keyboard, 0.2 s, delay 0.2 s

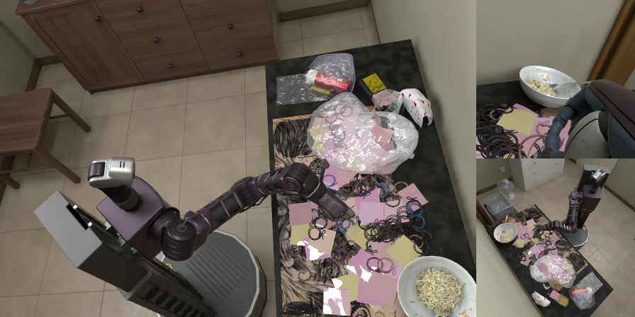R 54 1219 487, 48 88 1, 47 -24 -85, 0, tips 15 30 90, 17 39 91, 5 38 55, -8 35 49, -18 34 44. Camera 1375, -20 84 50, 97 23 0

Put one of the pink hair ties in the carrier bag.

> d17 r11 w29 k3 q7 l1 thumb 0 1 0 index 0 -1 -1
